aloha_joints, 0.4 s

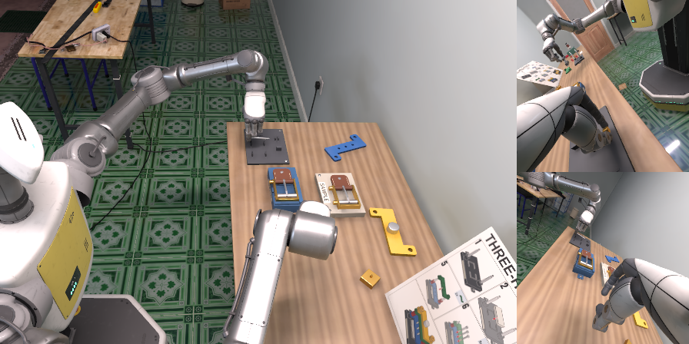R joints 88 46 -57 100 98 -58 1, 652 35 136, 5 16 -98, 29 94 17, 8, tips 17 33 123, 18 68 124, 7 47 80, -11 43 71. L joints 42 84 -19 85 126 -99 -67, 539 510 48, 0 -3 -100, -4 100 -3, 1, tips 16 -37 134, 18 -61 136, 7 -48 72, -11 -45 63. Torso joints 467. Base. Camera 473 -526 870, 8 72 -69, 100 -4 7
[0.738, 1.470, -0.325, 1.492, 2.199, -1.722, -1.171, 0.01, 0.016, -0.037, 0.134, 0.018, -0.061, 0.136, 0.007, -0.048, 0.072, -0.011, -0.045, 0.063, 1.533, 0.799, -0.994, 1.742, 1.713, -1.018, 0.021, 0.08, 0.017, 0.033, 0.123, 0.018, 0.068, 0.124, 0.007, 0.047, 0.080, -0.011, 0.043, 0.071, 0.467, 0.000, 0.000, 0.000]

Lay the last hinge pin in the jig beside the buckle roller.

[0.779, 1.481, -0.349, 1.478, 2.215, -1.736, -1.162, 0.01, 0.017, -0.046, 0.131, 0.019, -0.051, 0.132, 0.007, -0.049, 0.068, -0.011, -0.046, 0.060, 1.539, 0.799, -0.992, 1.738, 1.719, -1.022, 0.020, 0.08, 0.017, 0.034, 0.123, 0.018, 0.067, 0.123, 0.007, 0.047, 0.080, -0.011, 0.044, 0.070, 0.464, 0.000, 0.000, 0.000]
